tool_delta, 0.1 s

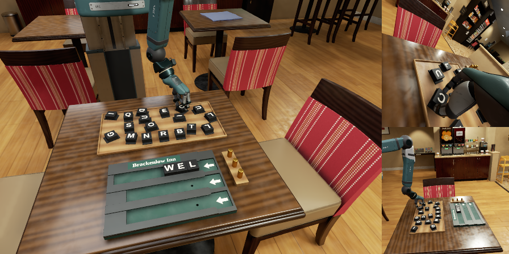R -34 542 830, 2 100 2, 76 0 -65, 20, tips 15 22 125, 15 71 125, 6 44 65. Camera 1328, 1 62 78, 100 -1 0

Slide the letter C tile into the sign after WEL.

R498500501498514521485t501506499i501494499m500500500
